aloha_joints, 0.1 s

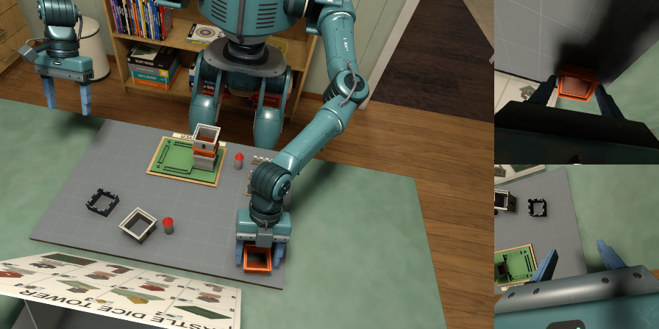R joints 76 78 -72 117 -104 78 40, 457 -354 969, 38 1 -92, 0 -100 -1, 74. L joints 75 14 -81 46 -118 68 -136, 681 156 838, 34 5 -94, -15 99 0, 74. Torso joints 372. Base. Camera 982 109 1520, -64 -2 -77, -16 98 10
[1.311, 0.245, -1.421, 0.801, -2.054, 1.190, -2.379, 0.67, 1.334, 1.358, -1.258, 2.046, -1.817, 1.356, 0.692, 0.68, 0.372, 0.000, 0.000, 0.000]

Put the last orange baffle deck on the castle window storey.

[1.310, 0.248, -1.416, 0.802, -2.049, 1.187, -2.382, 0.50, 1.334, 1.358, -1.258, 2.046, -1.817, 1.356, 0.692, 0.68, 0.372, 0.000, 0.000, 0.000]
